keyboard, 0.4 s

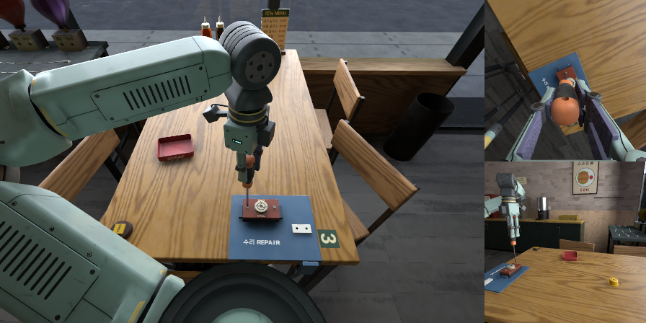R 10 389 307, 0 100 0, 42 0 91, 31. Base. Head 0 50. Camera 598, 0 77 64, 100 0 0

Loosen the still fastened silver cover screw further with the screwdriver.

> d3 w2 e50 x9
